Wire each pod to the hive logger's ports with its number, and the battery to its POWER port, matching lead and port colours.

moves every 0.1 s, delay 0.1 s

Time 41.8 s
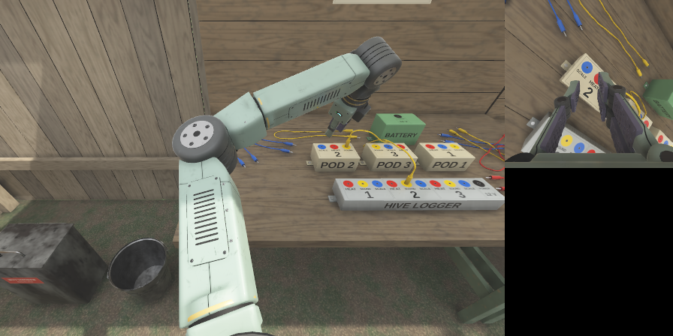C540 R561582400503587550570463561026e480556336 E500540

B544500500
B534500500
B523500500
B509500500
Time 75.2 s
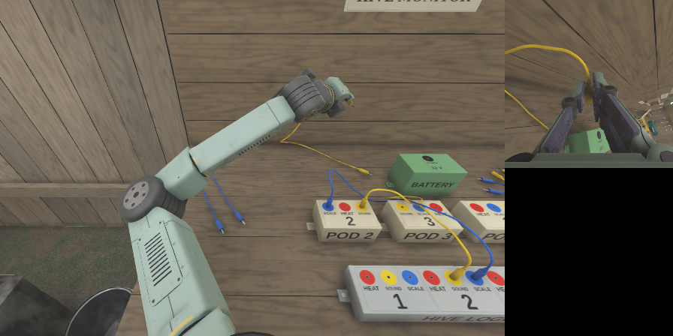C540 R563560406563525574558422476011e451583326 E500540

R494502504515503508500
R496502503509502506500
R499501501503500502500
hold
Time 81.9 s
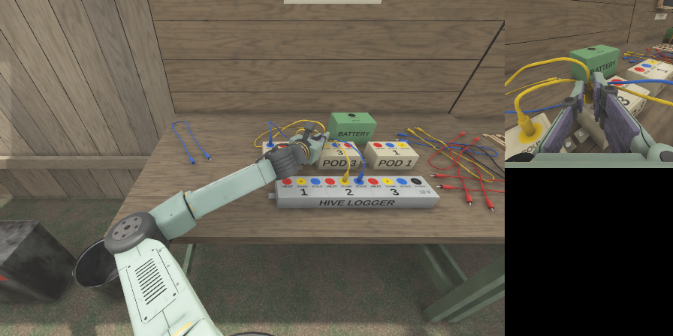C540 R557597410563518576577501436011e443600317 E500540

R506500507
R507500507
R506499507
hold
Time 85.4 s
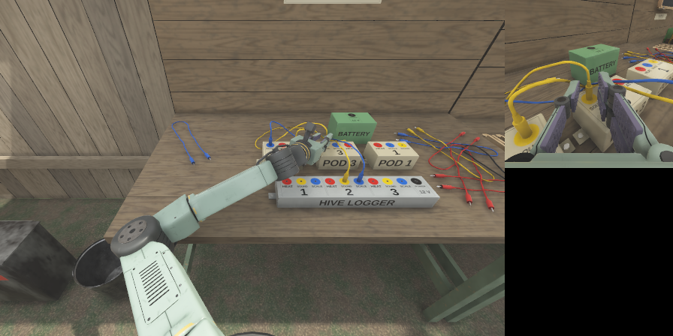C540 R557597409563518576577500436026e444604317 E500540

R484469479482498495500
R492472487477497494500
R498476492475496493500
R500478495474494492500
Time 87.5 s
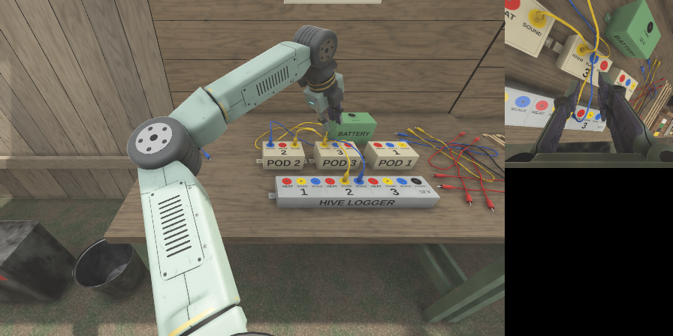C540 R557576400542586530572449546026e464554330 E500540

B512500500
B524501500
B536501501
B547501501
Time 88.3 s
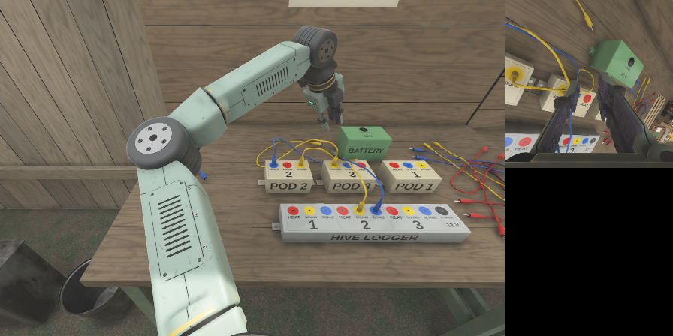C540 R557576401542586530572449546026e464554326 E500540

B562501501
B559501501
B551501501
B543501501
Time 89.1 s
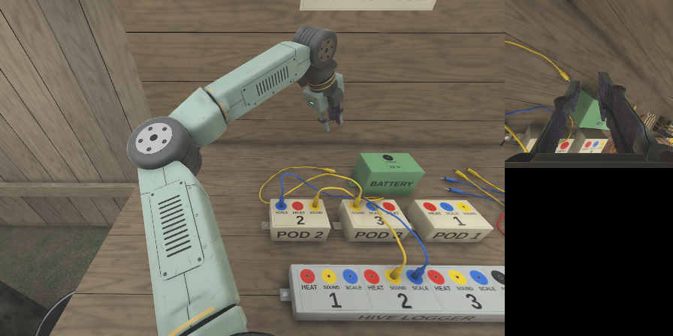C540 R557577400542586530572449546026e464554329 E500540

R500499499499499500500 B500500500
R502503500494495501500
R504509501489490502500
R505511499485486503500
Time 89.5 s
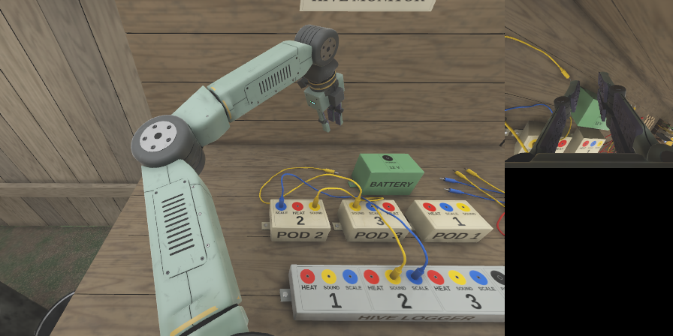C540 R558578400539588527570452553026e466553330 E500540

R505512498483483504500
R505516499482482504500
R505519499482482505500
R504521499483481507500
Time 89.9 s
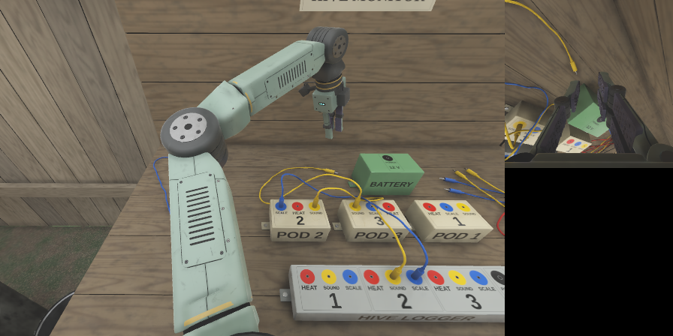C540 R560584400530595512556473578026e476552334 E500540

R504523498485481508500
R503524499487484507500
R503525499490487506500
R502525500495493504500
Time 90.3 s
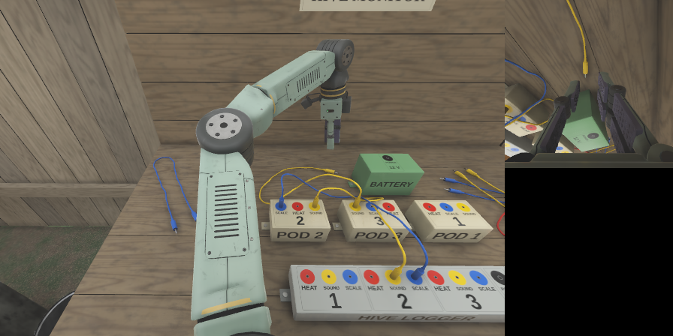C540 R561594400518598497535497594026e489553337 E500540

R502523500
R501514499500500500500
hold
R500500500
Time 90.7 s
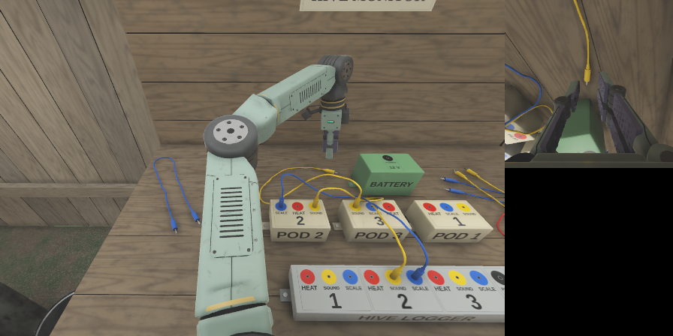C540 R562602399516599495531500595026e491557338 E500540

hold
R500503500
R501516499500503500500
R501530497500505500500
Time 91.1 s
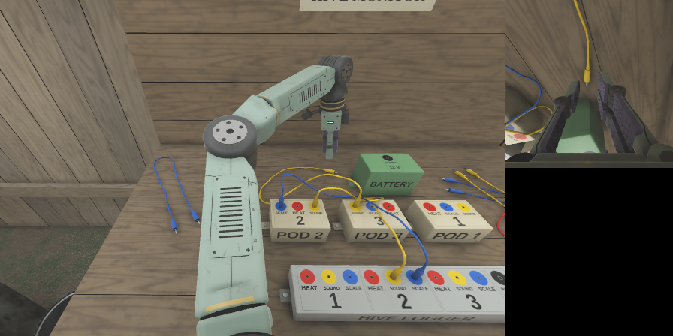C540 R562603399516599495532500595026e491557338 E500540

R501533498500504500500
R500528499500503500500
R500520499
R500513500
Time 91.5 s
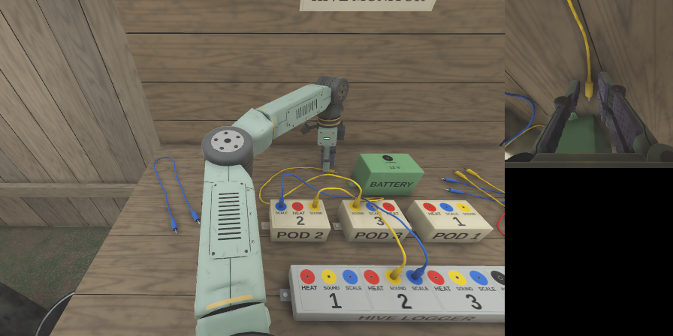C540 R562616398516599493537500593026e489563339 E500540

R500507500
hold
hold
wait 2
R500500500500500500474
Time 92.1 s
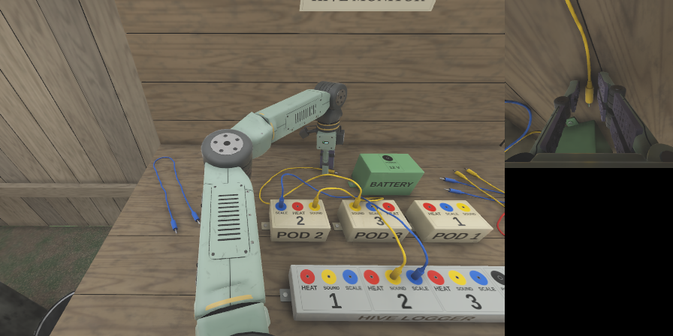C540 R562618399516599494537500593026e488565339 E500540

hold
hold
hold
hold
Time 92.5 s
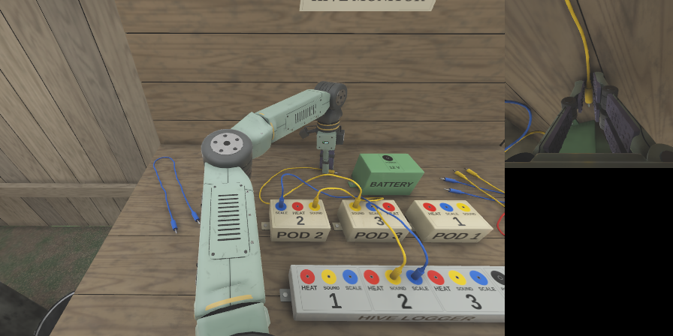C540 R562618398516599494537500593012e488565339 E500540

hold
hold
hold
hold
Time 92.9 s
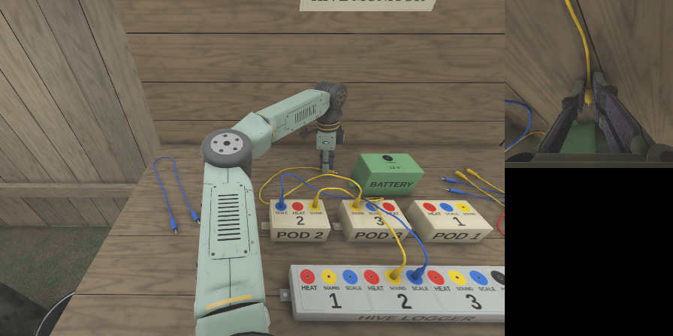C540 R562618398516599494537500593011e488565339 E500540

hold
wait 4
R501488499
R501473499
R501456499
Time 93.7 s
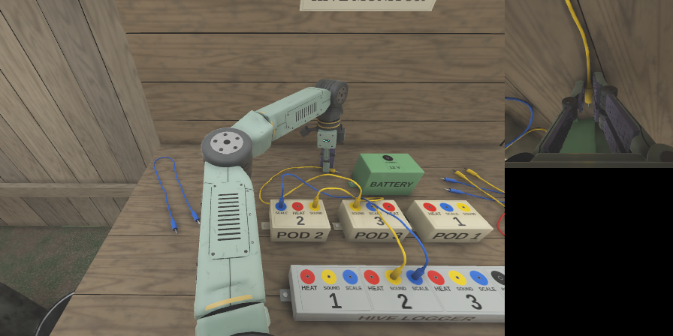C540 R563615398516599494537500593011e488564339 E500540

R503446498
R505441496502502499500
R507440493505504498500
R509443490508507498500
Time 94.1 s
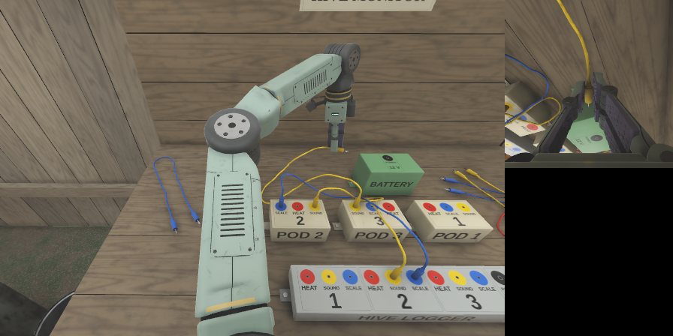C540 R564592397517598496539497592011e492554337 E500540

R512444487511510497500
R516444483514513497500
R519447480516514497500e494478489
R524452476518515498500e496488494
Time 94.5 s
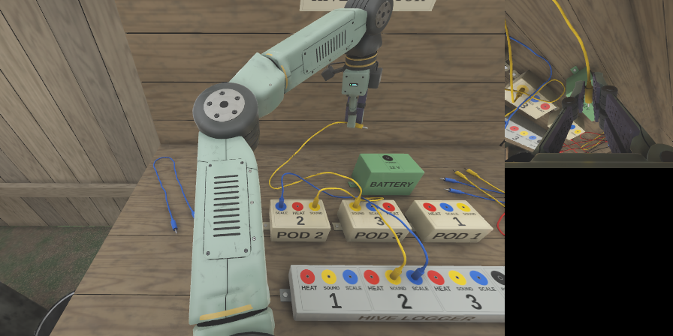C540 R570567391521597510553480583011e491541333 E500540

R528457473519515499500e499494497
R532464469520516500500e503495498
R535470465522516501500e506500500
R536479464522515502500e510500501
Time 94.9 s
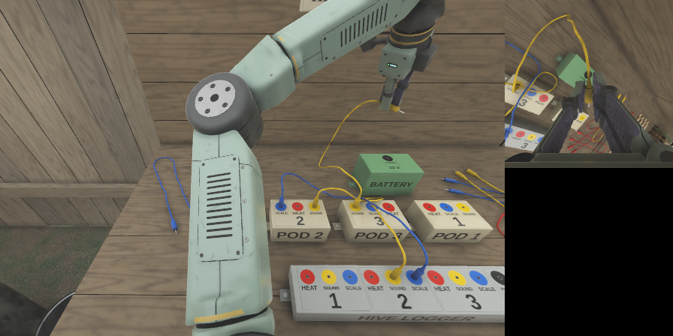C540 R582550379527591533569458559011e491537330 E500540

R537486463522515503500e515503503
R535494465520513504500e517503502
R533499468519512504500e520507504
R528503473517510504500e519505503
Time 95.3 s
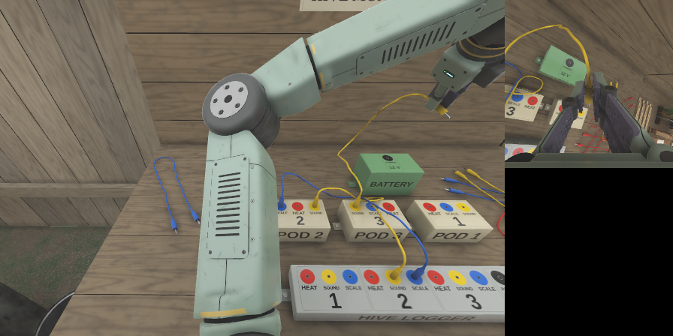C540 R597545363531578554581448528011e497538331 E500540

R523505477513508504500
R513504487507504502500
R505501495
hold
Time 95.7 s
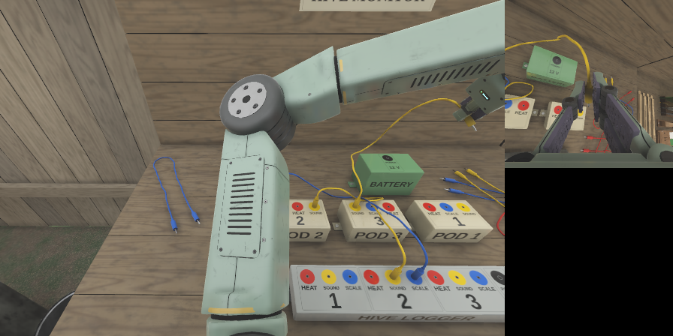C540 R606546355534570563585448512011e503538332 E500540

R500500501500500500500
hold
B499501500
R499500500 B495506500
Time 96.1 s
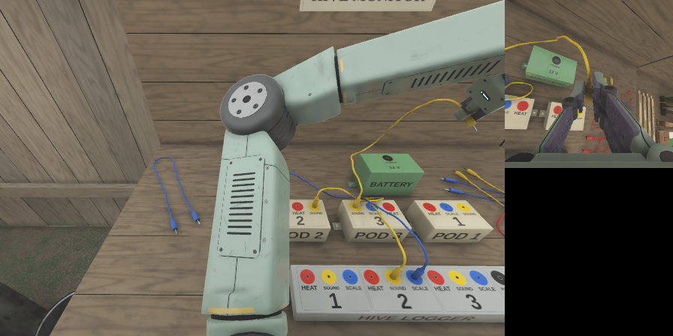C540 R606546355534570563585448512011e503538331 E500540

B488513500
B481521499
B475527499
B470532499
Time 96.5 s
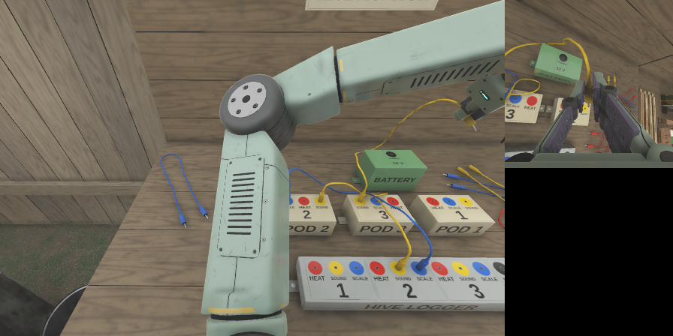C540 R606546355534570563585448512011e504538333 E500540

B467536499
B464540499
B464540499
B464540499
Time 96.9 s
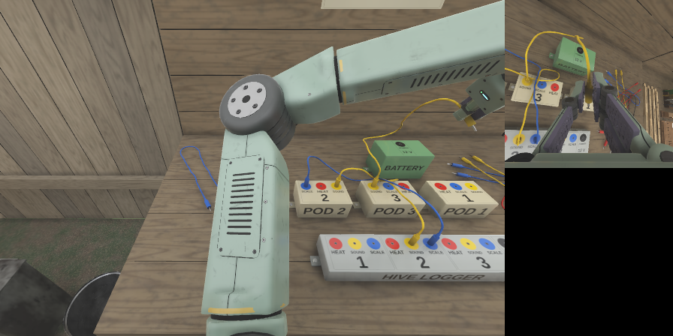C540 R606546355534570563585448512011e505538334 E500540

B465538498
B467535499
B472530499
B477526499
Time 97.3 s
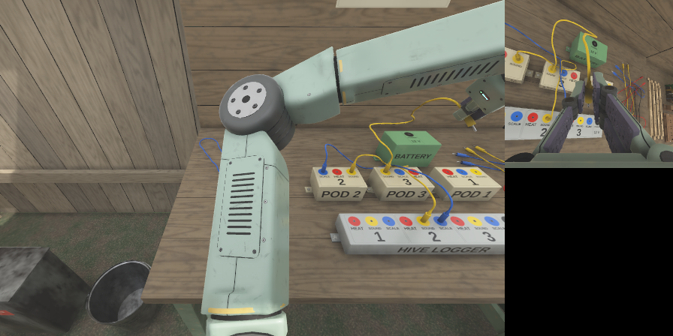C540 R606546355534570563585448512011e505538333 E500540

B483519499
B489512500
hold
hold
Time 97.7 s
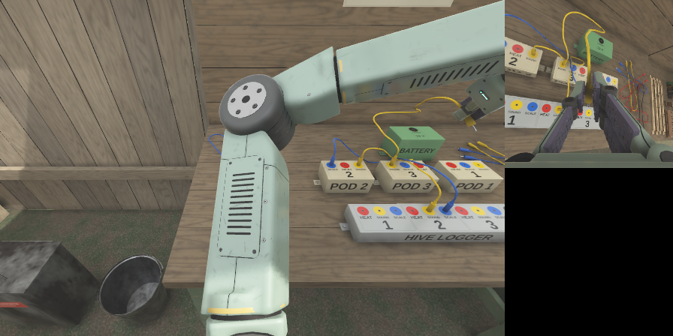C540 R606546355534570563585448512011e503538332 E500540

hold
B499501500
hold
hold
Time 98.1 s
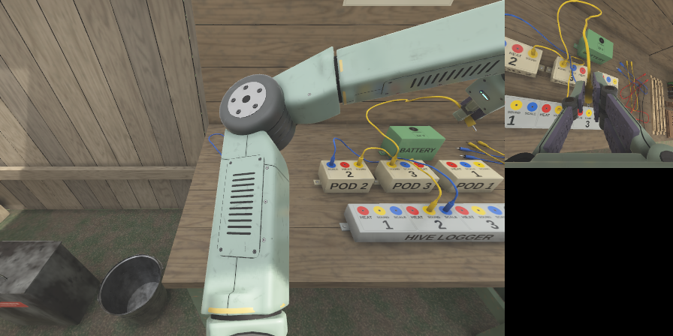C540 R606546355534570563585448512011e503538332 E500540

hold
hold
hold
hold
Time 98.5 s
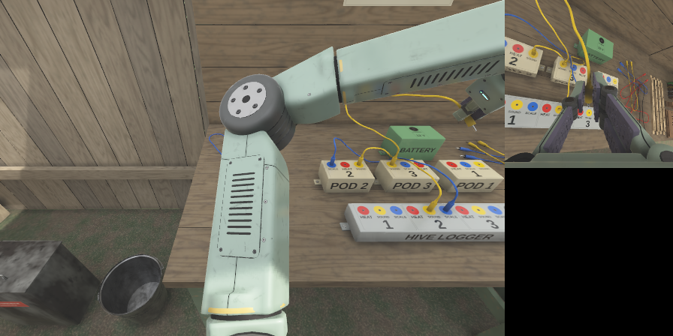C540 R606546355534570563585448512011e503538331 E500540

hold
hold
hold
hold
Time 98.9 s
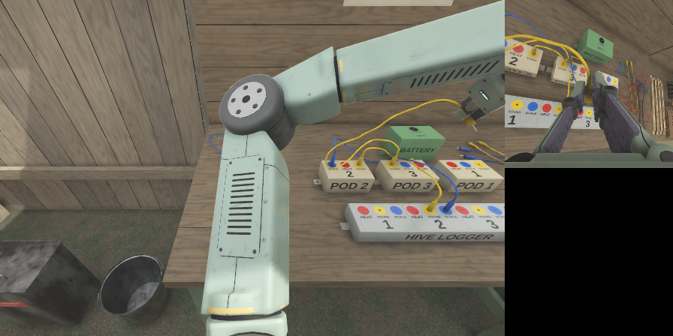C540 R606546355534570563585448512011e503538331 E500540

R512505489507503503500e510501500
R525512477515507506500e523505501
R535520468522509508500e533503498
R538526467524509510500e541508498
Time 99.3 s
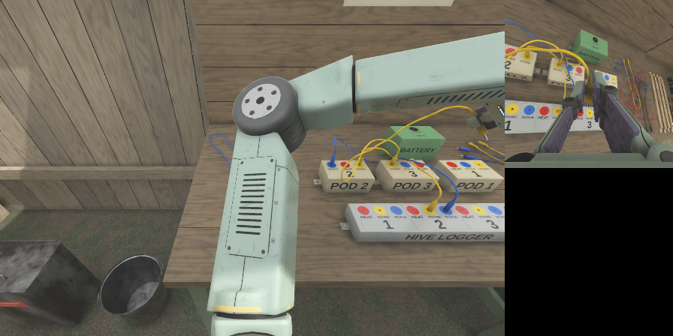C540 R612550349534562570588452499011e507539332 E500540

R538533468525509512500e545507494
R537539472525508512500e545503489
R535544477526506513500
R533547483524505513500
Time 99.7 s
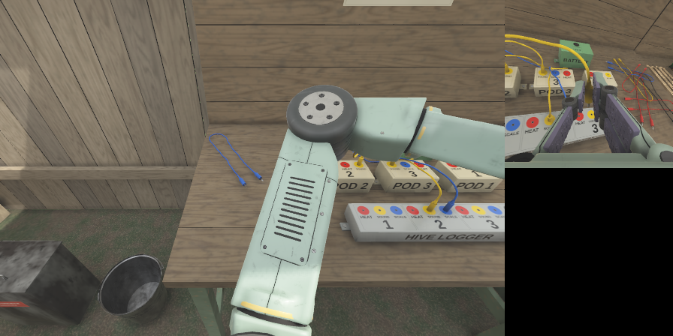C540 R629565336534538586593474474011e526541329 E500540

R530550492521503512500
R528553501518502511500e542515483
R522546512510501507500e527516490
R517537521e513520500
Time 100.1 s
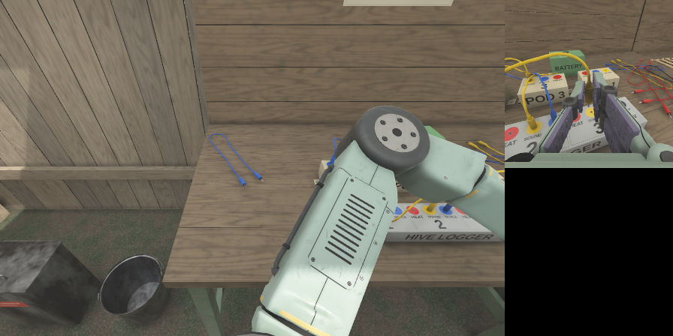C540 R641586334533517593594499467011e546545321 E500540

R513526526e504518505
R510515525e500512505
R505507516e498505503
hold
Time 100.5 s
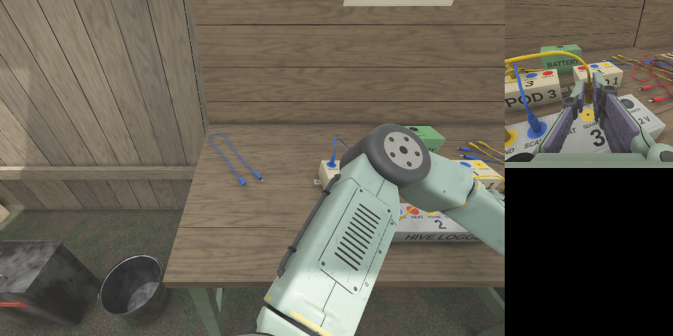C540 R647596344533517593594501467011e550552322 E500540

hold
hold
R499506500
R499512500500500499500
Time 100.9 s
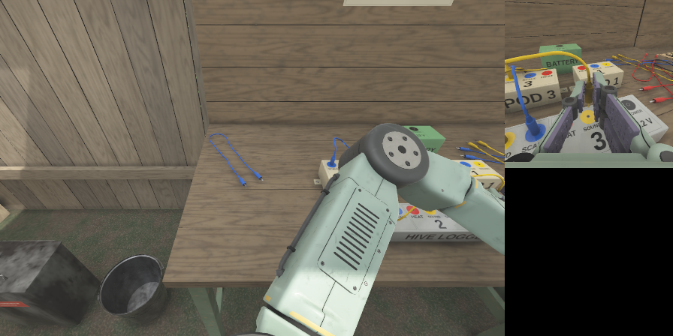C540 R647596344533517593594500466011e550552322 E500540

R499514500
R500512500
R500510500
R500508500
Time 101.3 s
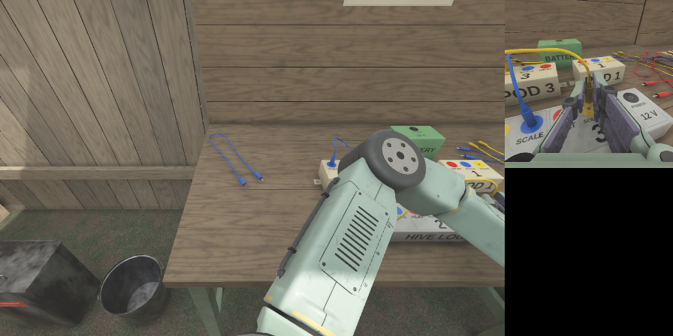C540 R646601344533516593594499466011e550555322 E500540

R500507500
hold
hold
R500505501
R500503501
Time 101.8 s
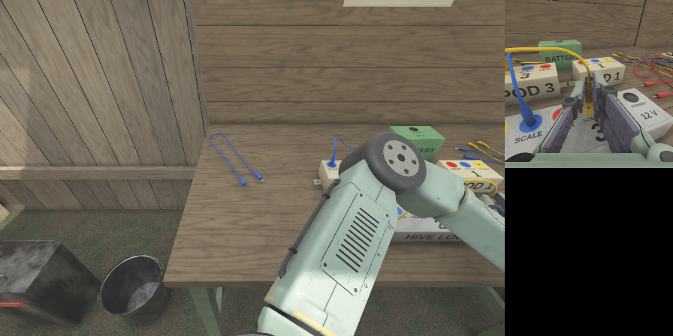C540 R647601344533515593594499467011e551556322 E500540

R500502500498500501500
hold
hold
R500503500
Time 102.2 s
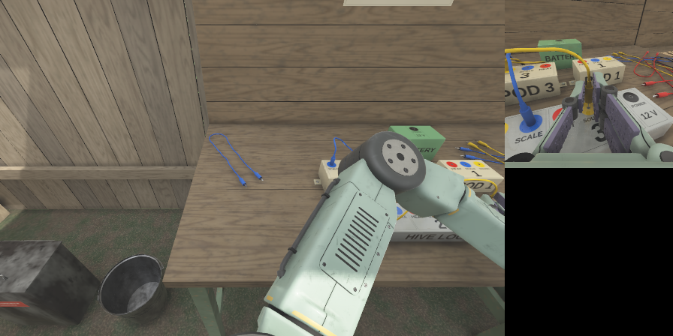C540 R647601344533516593594499467011e551556322 E500540

R500505500
R500507500
hold
R500507500
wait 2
R500505500
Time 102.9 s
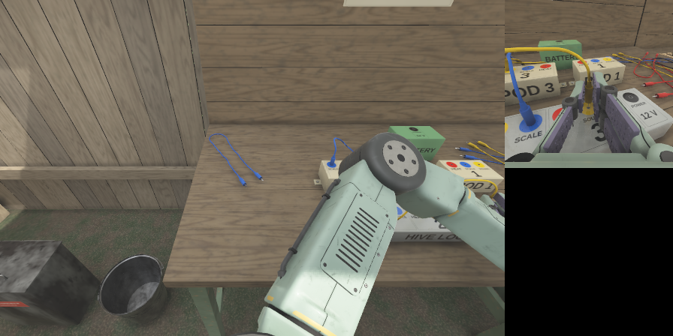C540 R647601344533515593594499467011e551557322 E500540

R500503500
R499502500
hold
hold
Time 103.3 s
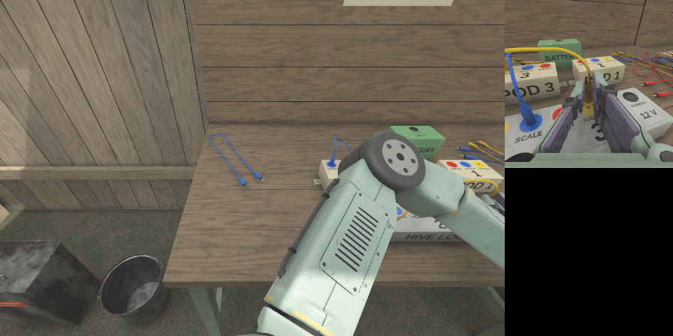C540 R646601344533516593594499466011e551556322 E500540

R499503500
R499504500
R500506500
hold
hold
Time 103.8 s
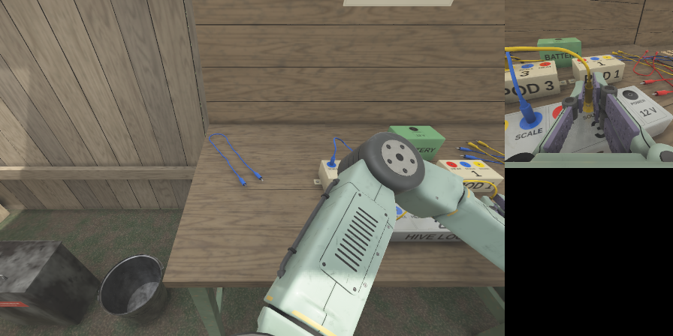C540 R646602344533516593594499466011e551557323 E500540

hold
R500507501498500501500
R500511501
R500514501497499501500
